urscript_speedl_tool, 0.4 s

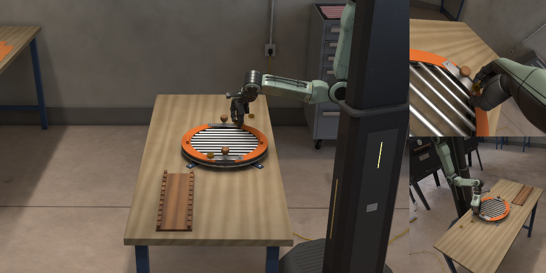R 142 1068 2248, -1 100 1, -19 -1 98, 35, tips 21 34 148, 33 89 151, 8 88 152, -13 49 79. Base. Camera 1140, 0 45 89, 100 0 0

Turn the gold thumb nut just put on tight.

speedl(in_tool([0.002, 0.091, 0.000, 0.00, 0.00, 0.00]), a=5)
rq_move(194)
set_thumb([-0.002, -0.003, 0.002])
set_index([-0.003, -0.006, 0.000])
set_middle([0.001, -0.001, 0.001])
set_ring([0.000, 0.000, 0.000])
set_base([-0.001, 0.000, 0.001])
